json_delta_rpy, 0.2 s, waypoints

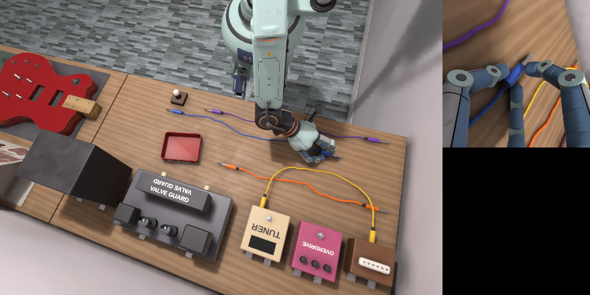R 427 287 20, 7 76 -65, 89 25 38, 24, tips 0 -19 146, 18 10 146, -18 11 146. Base. Camera 756 121 811, -33 -19 -93, -23 97 -12

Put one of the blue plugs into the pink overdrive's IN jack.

{"arm": {"position": {"x": 1.2, "y": 0.6, "z": -2.8}, "rotation": {"roll": 0.0, "pitch": -0.1, "yaw": -0.8}, "grip": 0.08, "thumb": {"thumb_x": 0.0, "thumb_y": 3.4, "thumb_z": 1.0}, "index": {"index_x": -8.3, "index_y": -4.1, "index_z": 0.0}, "middle": {"middle_x": 4.8, "middle_y": -3.4, "middle_z": 0.1}}, "base": {"forward": -0.4, "left": 0.0, "turn_left": 0.0}}
